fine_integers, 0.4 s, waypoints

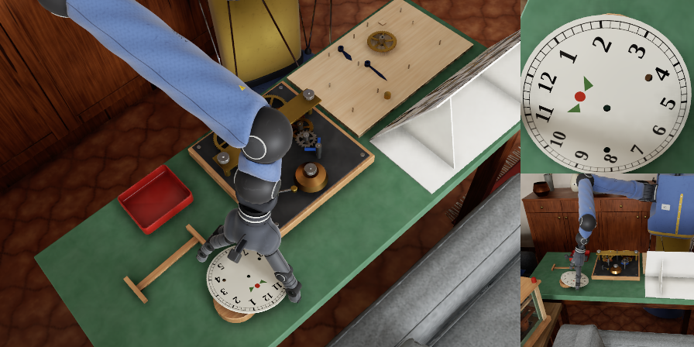R 938 -432 858, 14 -24 -96, -79 -61 3, 152, tips 0 -104 169, 15 102 171, -15 102 171. Camera 1396 -490 1929, -52 13 -84, 39 91 -10
93838,-43195,85825,26640,-13081,3526,15230,0,-10393,16897,1517,10215,17116,-1517,10194,17124

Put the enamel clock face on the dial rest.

94082,-43369,84950,26638,-13089,3525,15230,0,-10114,17107,1517,9888,17334,-1517,9864,17339
